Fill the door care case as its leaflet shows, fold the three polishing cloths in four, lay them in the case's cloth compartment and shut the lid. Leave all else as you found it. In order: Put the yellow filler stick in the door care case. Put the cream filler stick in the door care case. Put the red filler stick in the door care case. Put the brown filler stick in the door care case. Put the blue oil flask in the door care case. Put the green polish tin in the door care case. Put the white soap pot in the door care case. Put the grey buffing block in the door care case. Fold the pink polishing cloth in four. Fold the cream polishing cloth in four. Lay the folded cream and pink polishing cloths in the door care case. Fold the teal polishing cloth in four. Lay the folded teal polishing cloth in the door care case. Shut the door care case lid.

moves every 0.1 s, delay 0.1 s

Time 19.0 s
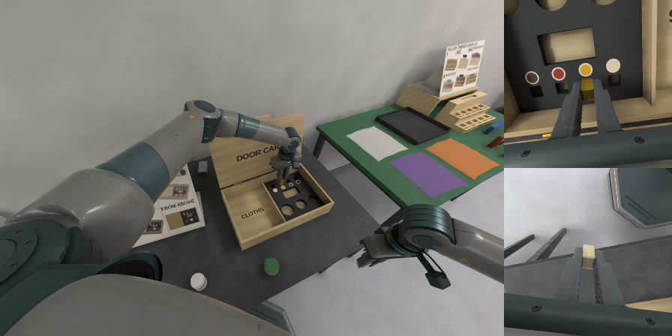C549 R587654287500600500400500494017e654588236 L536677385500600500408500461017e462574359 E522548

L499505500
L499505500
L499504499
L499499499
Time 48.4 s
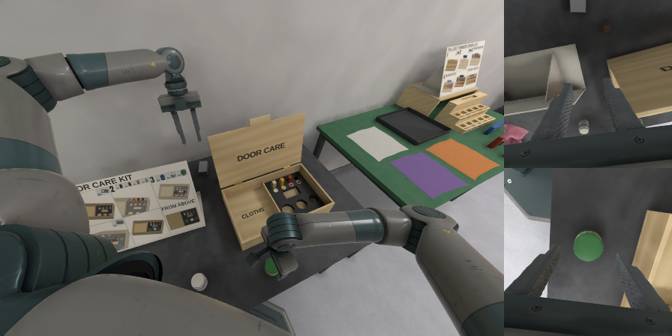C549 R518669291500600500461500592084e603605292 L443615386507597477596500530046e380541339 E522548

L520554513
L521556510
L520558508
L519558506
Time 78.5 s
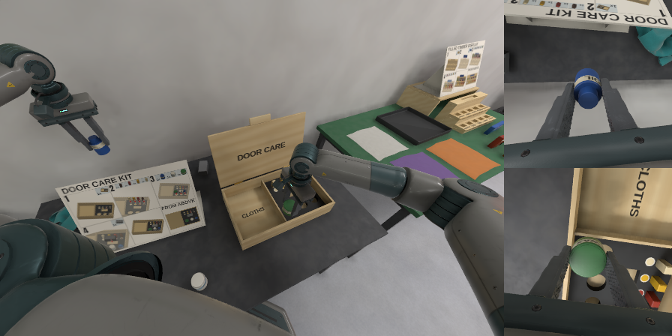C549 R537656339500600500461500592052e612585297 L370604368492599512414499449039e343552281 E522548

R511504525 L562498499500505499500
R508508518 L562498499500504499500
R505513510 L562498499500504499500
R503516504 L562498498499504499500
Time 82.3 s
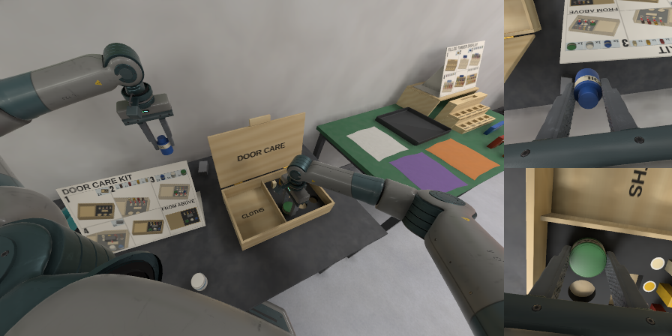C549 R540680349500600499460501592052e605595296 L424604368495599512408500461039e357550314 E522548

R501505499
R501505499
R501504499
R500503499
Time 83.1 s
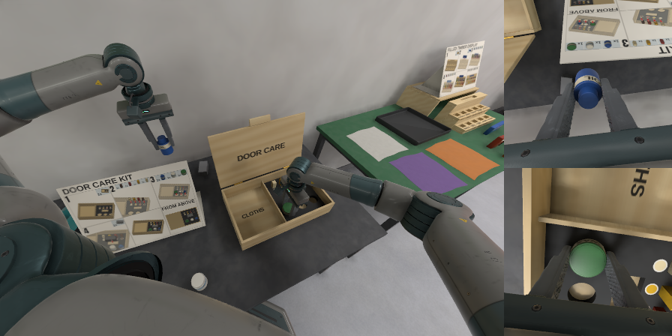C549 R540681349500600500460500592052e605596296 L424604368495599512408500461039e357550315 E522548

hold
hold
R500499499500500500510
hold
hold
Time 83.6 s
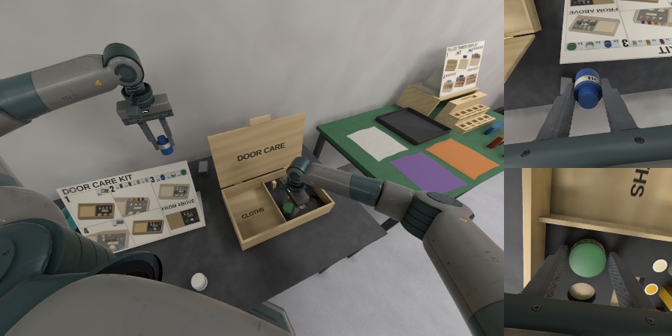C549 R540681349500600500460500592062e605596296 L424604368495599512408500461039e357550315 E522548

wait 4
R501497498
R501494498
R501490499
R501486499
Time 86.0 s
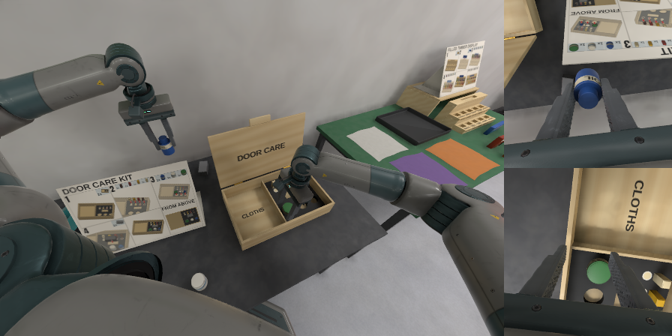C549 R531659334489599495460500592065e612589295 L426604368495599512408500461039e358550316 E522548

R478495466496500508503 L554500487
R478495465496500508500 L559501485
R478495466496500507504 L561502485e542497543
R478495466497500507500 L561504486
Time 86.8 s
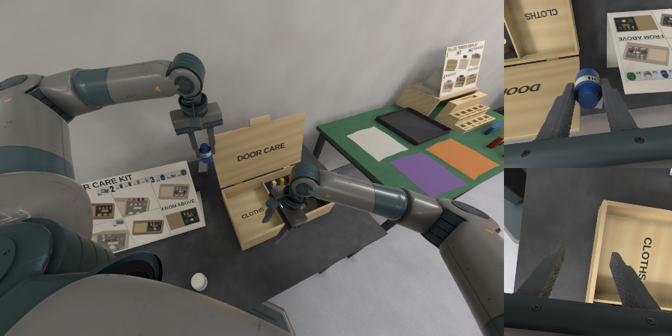C549 R515656312473595488460500592069e613597291 L463607361494599512408499461039e384550342 E522548

R491499489499500502500 L522506498
hold
hold
hold
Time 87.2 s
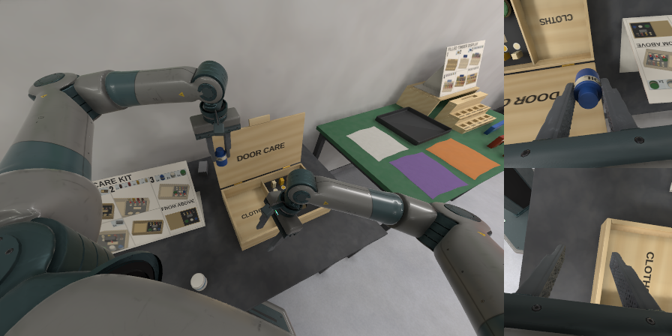C549 R510656307469594487460500592069e611600290 L473610360494599512408500461039e392552348 E522548

hold
hold
R501499499
R501499499
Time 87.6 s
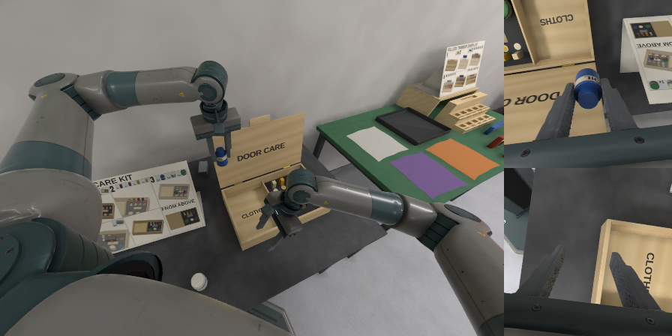C549 R510656307469594487460500592069e611600290 L473610360495599512408500461039e393552348 E522548

hold
hold
R490500492 L520506499
R480500486500500501500 L539513500
R471501481 L555519500e555508526
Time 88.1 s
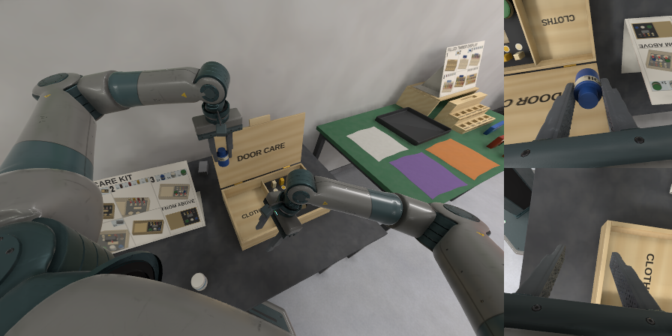C549 R509656306469594487460500592069e611600290 L476611360495599512408500461039e394552349 E522548

R468501482 L559520500
R467501481 L560520500
R465500481 L559519499
R465501481 L559520499
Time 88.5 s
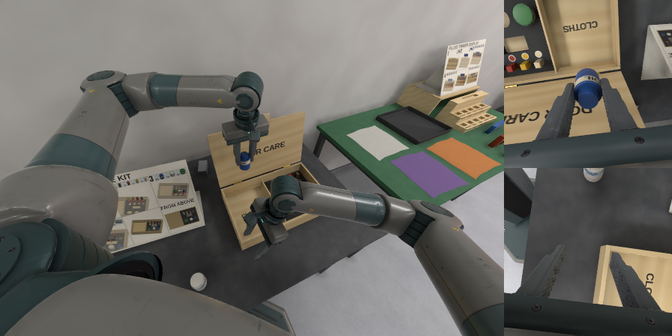C549 R498655300469594487460500592069e602602293 L496617361494599512408499461039e413554357 E522548

R465501481 L559520500
R466501482 L560521500
R466501482 L560521500
R466502482 L560521499
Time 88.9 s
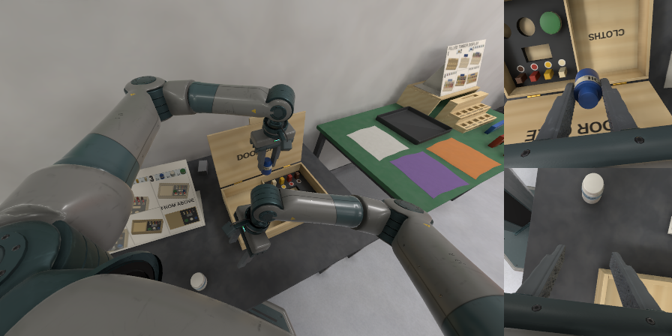C549 R486655294469594487460500592069e591606297 L516625361494599512408499460039e433558361 E522548

R466501481 L560520500
R466501481 L559521499
R466501482 L559522500
R466501482 L558523500
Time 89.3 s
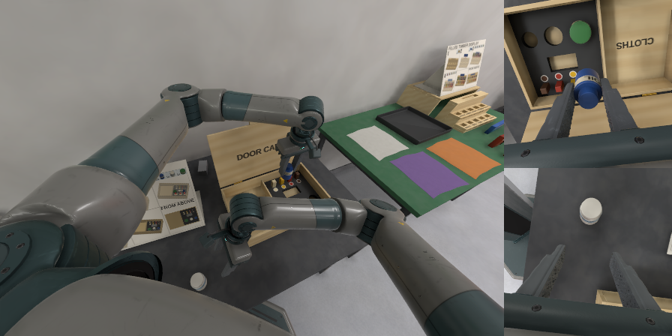C549 R474656288469594487460500592069e579609299 L536632362494599512408499460039e453563362 E522548

R466501482 L558524500
R467502482 L558524500
R468503482e469506495 L557524500
R472505485 L553525500
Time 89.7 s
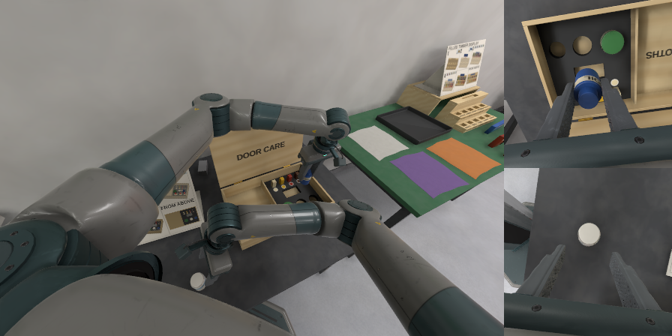C549 R462657283469594486460500592069e567611300 L555641362494599512408499460039e473568358 E522548

R477508487 L546527500
R484512491 L534529499502500499500
R490514494 L520532500
R495516497 L509533500
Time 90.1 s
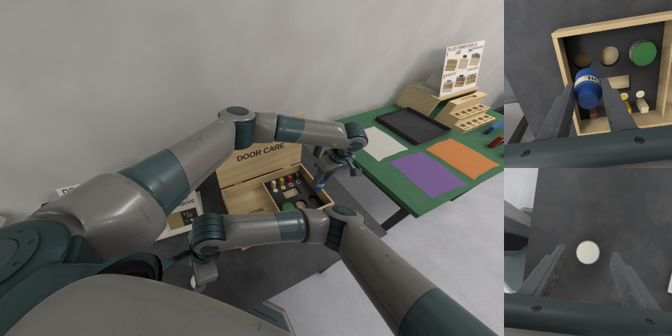C549 R455662279469594486460500592069e558615298 L570652362494599512408499460039e489574351 E522548

R497517498 L503534500
R499515498 L500532500
R500512499 L500528499
R500507499 L500520498
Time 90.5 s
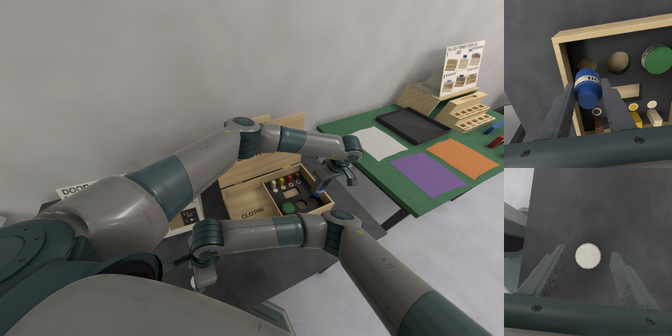C549 R454667278469594486460500592069e557617296 L572664362494599513408500460039e492580348 E522548

R500503499 L500512499
R500501499 L500506499
hold
hold
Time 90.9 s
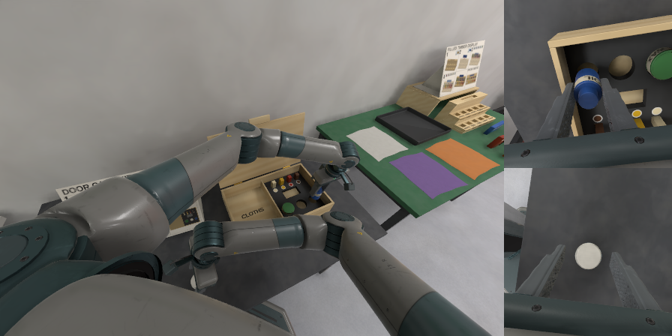C549 R454669279469594487460500592069e558618295 L572668362495599513408500460039e492583347 E522548

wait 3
L499498499
R499499499 L498499499
hold
L499499499
hold
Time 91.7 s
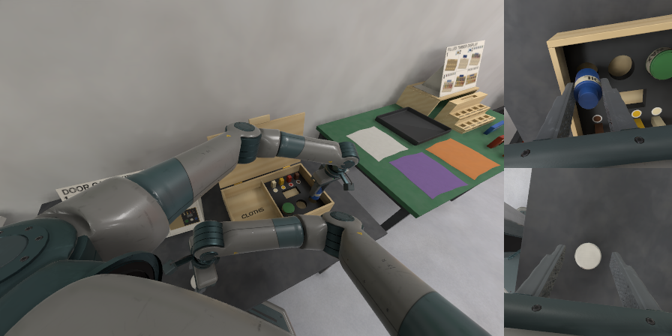C549 R454669279469594487460500592069e558618295 L571668362495599513408500460039e492583347 E522548

hold
R500502499 L500499499
R499507499500500500496 L500501499
R499515499 L500504499
R499522499500500500495 L500508499
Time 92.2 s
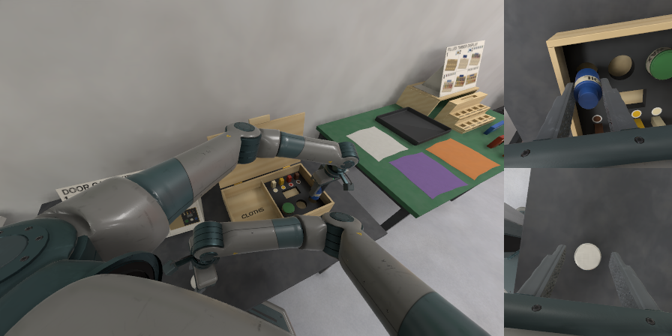C549 R453670279469594487460500592065e558618295 L571669363495599513408500460039e492583347 E522548

R498527499500500500496 L500510499
R498528500 L500510499
R499523500 L500507499
R499516499 L500504499499500500500
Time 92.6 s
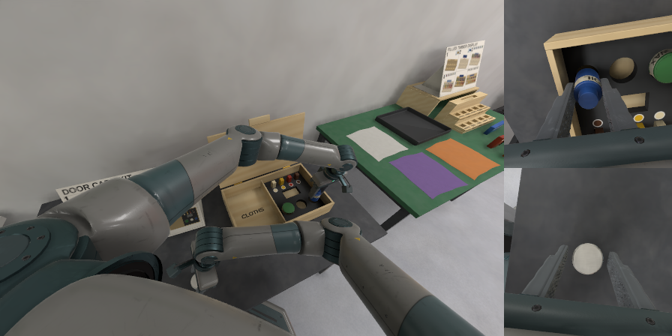C549 R453679279469594486460500592061e558622292 L571672363494599513408500460039e493585346 E522548

hold
L500500499
hold
hold
hold
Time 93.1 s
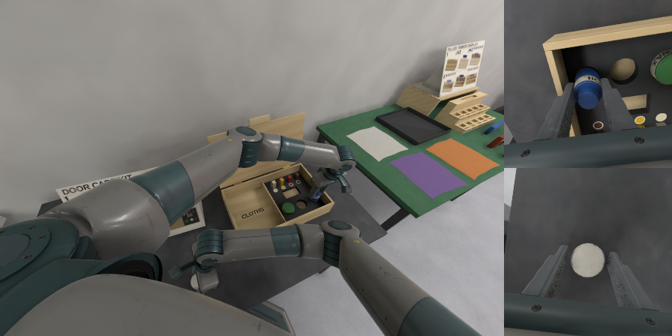C549 R452682279469594486460500592061e558623291 L571673363494599512408500460039e493586346 E522548

L499500499501500500500
L499502499
L499504499
L499504499
L500504499
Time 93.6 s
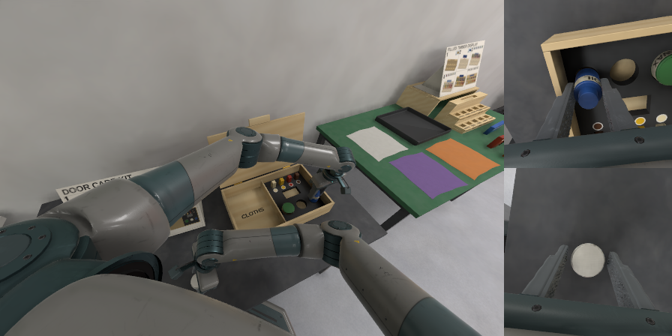C549 R453682279469594486460500592061e558623291 L571674363494599513408500460039e493586346 E522548

L500505499
L500505499
L500505499
L500505499
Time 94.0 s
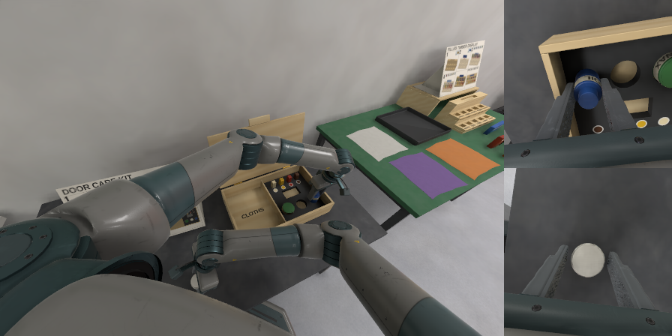C549 R452682279469594486460500592061e558623291 L571676363494599513408500460039e493587345 E522548

R500500499 L500505499
L500505499
L500505498
L500505498
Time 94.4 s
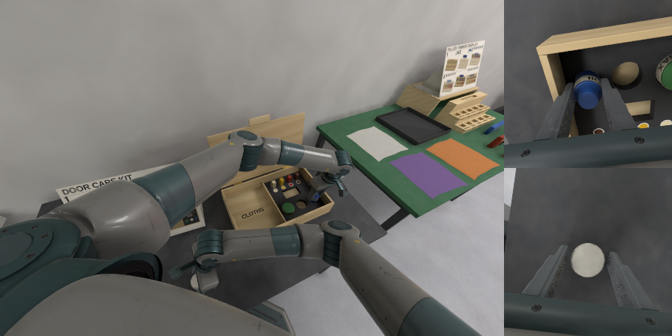C549 R452683279469594486460500592061e558623291 L571679363494599513408500460039e493589344 E522548

L499505498
L499499499
hold
hold
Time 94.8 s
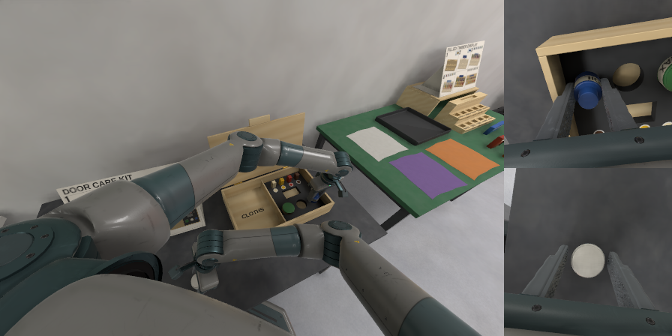C549 R453683279469594486460500592061e558623291 L571679363495599513408501460039e493589344 E522548

hold
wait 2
R500499499500500500495 L500499499500500500510
L500499499501500500509
R500499499500500500495
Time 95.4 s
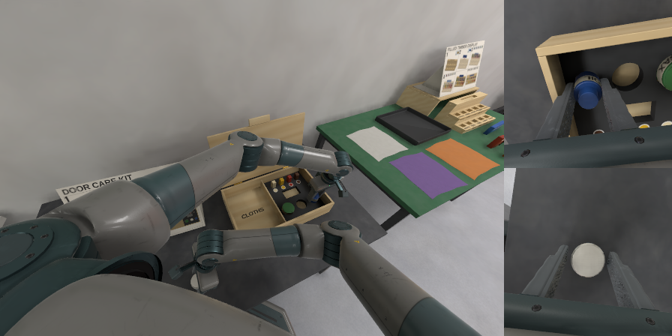C549 R453683279469594486460500592056e558623291 L571679363495599513408500461039e493589344 E522548

L500499499
R500499499500500500495
hold
R500500499500500500495
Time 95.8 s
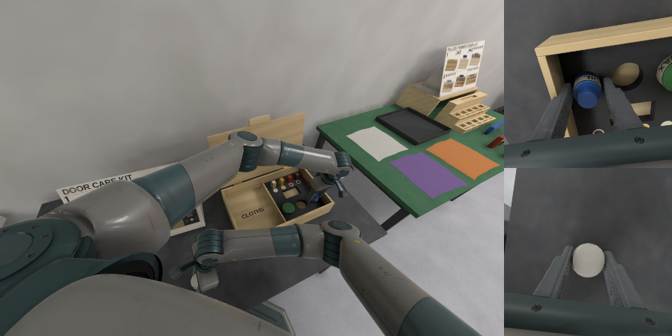C549 R453682279469594486460500592046e558623291 L571679363495599514408500460048e493589344 E522548

hold
R500500499500500500495
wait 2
L500497499
L500493499
R500499499 L500483499
R500497499 L500473499
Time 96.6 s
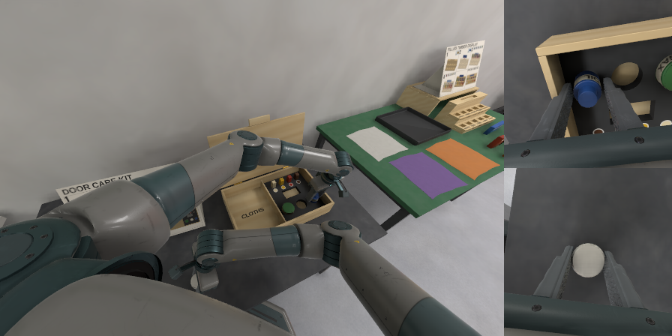C549 R452682279469594486460500592045e558623291 L571678363494599514408500460048e493589344 E522548

R500492499 L500465499
R500486499 L498460499
R500481499 L493458499499500500500
R500477499 L485457498498501500504
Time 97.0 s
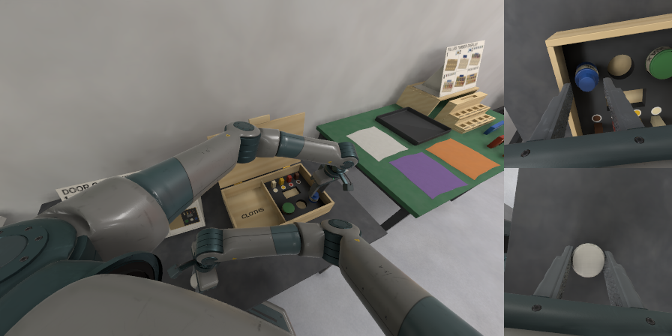C549 R453680279469594486460500592045e558622292 L571667363495599514408501461048e492583347 E522548

R500475499 L473459497496502499500
R500474499 L463459496495502498504
R503476501 L456460495494502498500
R508478502 L453460495494502498503
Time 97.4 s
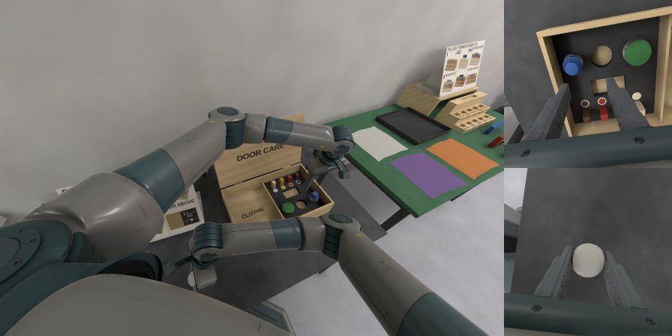C549 R453672279469594486460500592045e557619294 L562653362497599510407501462056e482575354 E522548

R516483504 L452461494493502499500
R522486507 L452461494493502499500
R527489509 L450464495494502499500
R529490510 L448467496496502499503
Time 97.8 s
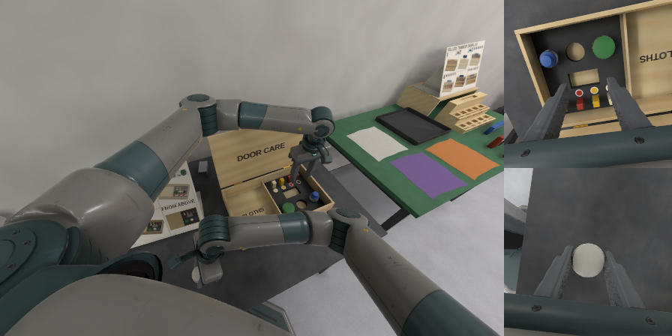C549 R458666281469594486460500592045e561616297 L546640360500600503406501465059e464569360 E522548

R529490511 L445472496497503500500
R529491510 L442476496
R530491510 L441478496499503501500
R530491510 L441480496
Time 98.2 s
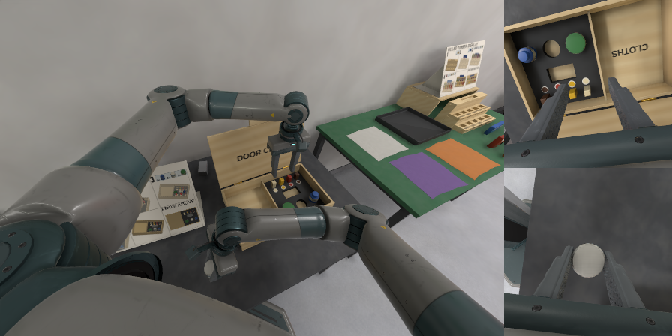C549 R468663285469594486460500592045e571613297 L527630360501600501405501467062e444564362 E522548

R530491510 L441480497499502501500
R530491510 L441480497499502501504
R530491510 L441480497499503501500
R529491510 L440480497
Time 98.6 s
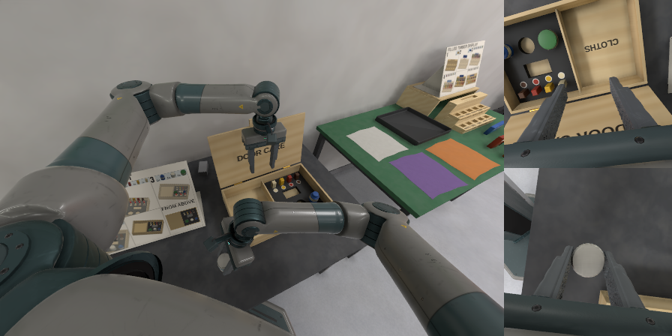C549 R478660289468594486460500592045e582610297 L507623359501600500405501470066e424560360 E522548

R529491510 L440480496499503501500
R530490510 L441480497
R529491511 L441480496500502501500
R528492510 L445481497500502501503
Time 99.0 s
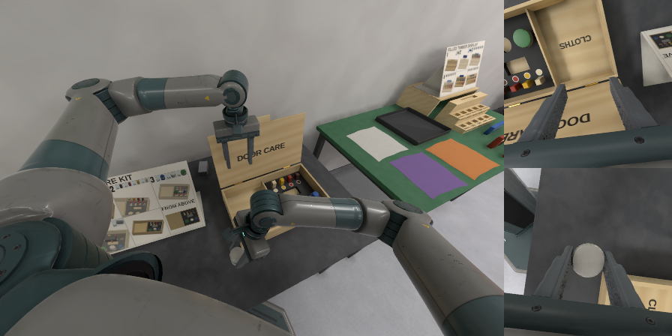C549 R488657293468594486460500592045e592606296 L486617359501600500404500473066e404557354 E522548

R520494507 L461486497
L480492498
L494497498
hold
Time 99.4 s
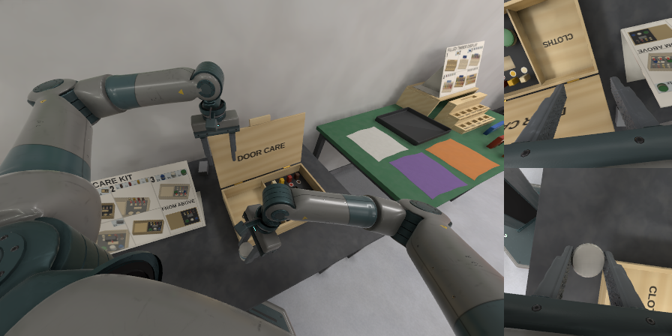C549 R494656295469594486460500592045e599604295 L474613358500600500403500475069e391555347 E522548

hold
hold
R500499499
hold
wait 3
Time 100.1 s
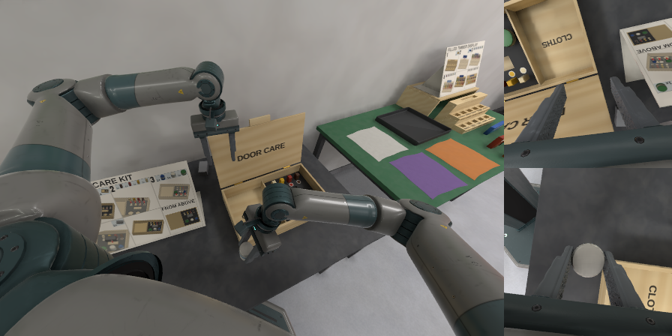C549 R494656296469594486460500592045e599603295 L474613358500600500403500475069e391555347 E522548

hold
hold
L501499499
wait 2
R508498505 L482493498500501500500
R516498512 L462486498500502500500
R521498518 L447482501500503500500
R522499521 L444484506500503500500e456493467
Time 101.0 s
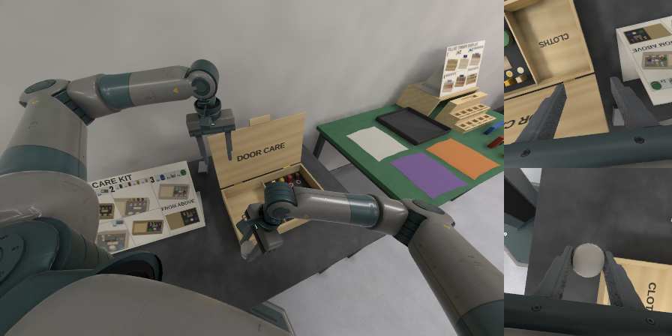C549 R496655297469594486460500592045e600603295 L469611358500600500403500475069e386554344 E522548

R522500523 L448489516500504500500e464494469
R522500524 L452493528500504500500e472496475
R522500524 L455496536500505500500
R522500524 L455498539500505501500
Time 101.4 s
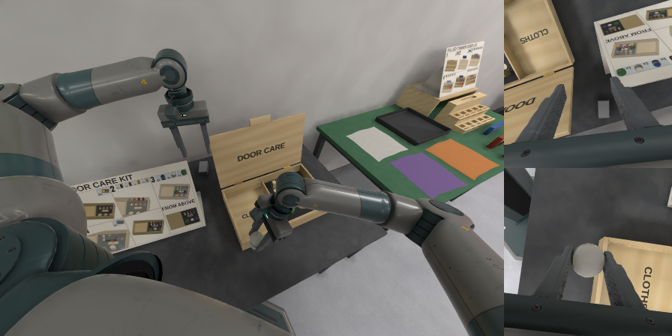C549 R504656305469594486460500592045e607600293 L451607364501600500402500480069e373552333 E522548

R522500523 L456499540501505501500
R521500523 L458501541501505501500
R521500523501500500500 L466506543501504501500
R521500524 L477513545501503501500
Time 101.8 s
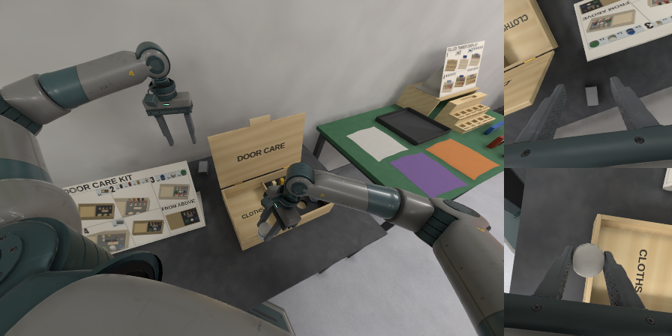C549 R511656314469594486460500592045e611597292 L436607377500600499401500486069e368552328 E522548

R522500523 L491521547
R522501523 L502528548
R522500524 L509531549e530508528
R521500523 L511534548
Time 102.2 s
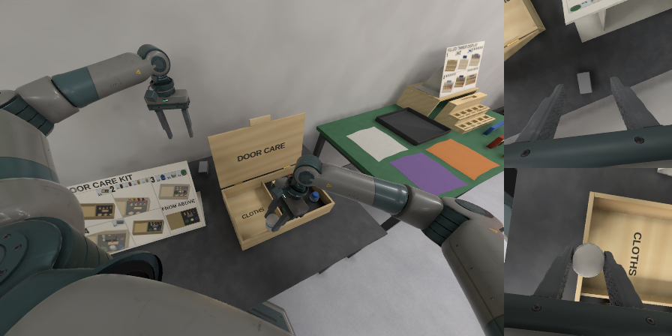C549 R518657322469594486460500592045e614595291 L430614393500600499401500488069e372555332 E522548

R521499523 L510536544
R521499523 L509539538
R522500523 L507547525
R522501523 L505553514
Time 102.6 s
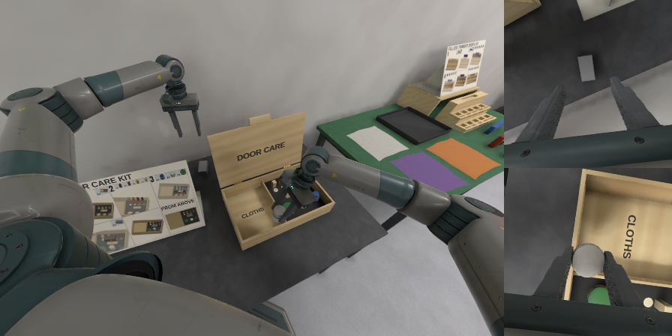C549 R525656330468594486460500592045e616592290 L433625409500600498401500488069e382557341 E522548

R522500523 L503559505
R521500523 L502560500
R521499523 L501561498
R521500523 L501560498
